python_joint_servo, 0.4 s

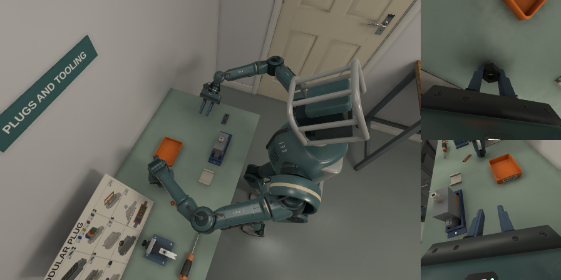R joints 73 57 -84 87 -48 53 -72, 520 -182 114, 13 80 -59, 99 -17 0, 29. L joints 75 33 -83 65 -101 84 -33, 576 237 26, 0 0 -100, -91 -42 0, 31. Torso joints 382. Base. Camera 257 521 1096, 15 -48 -86, -94 -33 2
right.servo_j([1.274, 1.001, -1.464, 1.525, -0.838, 0.929, -1.251])
right.gripper.move(0.029)
left.servo_j([1.315, 0.569, -1.451, 1.132, -1.755, 1.462, -0.578])
left.gripper.move(0.031)
torso.move(0.382)
base.move(0.000, 0.000, 0.000)

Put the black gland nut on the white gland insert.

left.servo_j([1.448, 0.601, -1.407, 1.209, -1.696, 1.622, -0.540])
left.gripper.move(0.000)
